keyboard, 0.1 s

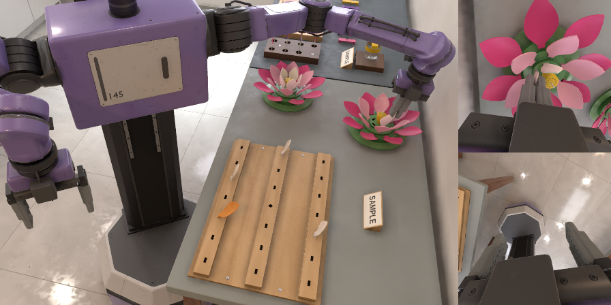R -298 606 462, 0 100 0, -94 0 -35, 94. L 485 762 941, -18 98 3, -96 -19 21, 6. Base. Camera 840, 1 70 71, 100 -1 0

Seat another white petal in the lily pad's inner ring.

L> z10
